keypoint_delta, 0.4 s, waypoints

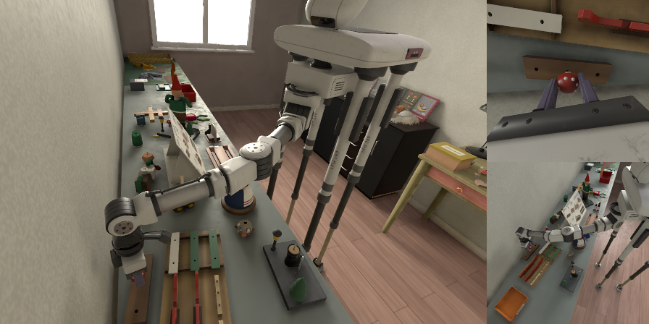R -228 641 377, 1 100 1, 51 0 -86, 39. Base. Camera 716, 5 55 83, 100 -9 0

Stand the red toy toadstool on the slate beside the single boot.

R510475503505499496494499503 B500500500
